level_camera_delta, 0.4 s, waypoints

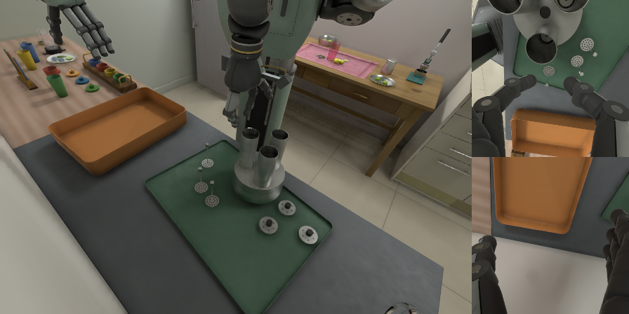R -384 223 599, 0 100 0, 93 0 -36, 126, tips 0 -75 145, 23 74 147, 0 74 147, -23 74 147. L 35 301 438, 3 100 6, -55 6 -83, 31, tips 0 25 145, 23 -102 129, 0 -24 146, -23 -102 129. Base. Camera 560, 5 71 70, 100 -7 0

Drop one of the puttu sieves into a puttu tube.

R499501499500500500500 L410552475500514499501t500501500i500500500m500500501r500499499 B500500500
